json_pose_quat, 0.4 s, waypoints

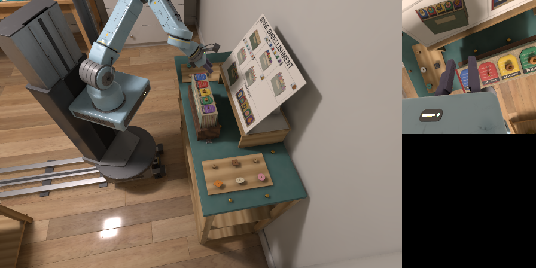R 536 146 1017, 61 20 -77, 31 -95 0, 26. Base. Camera 708 -609 1670, -14 54 -83, 95 30 4
{"arm": {"position": [0.536, 0.146, 1.017], "rotation": [0.052, -0.928, -0.149, -0.337], "gripper": 0.026}, "base": [0.000, 0.000, 0.000]}

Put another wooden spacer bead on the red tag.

{"arm": {"position": [0.534, 0.295, 1.011], "rotation": [0.053, -0.927, -0.149, -0.339]}}
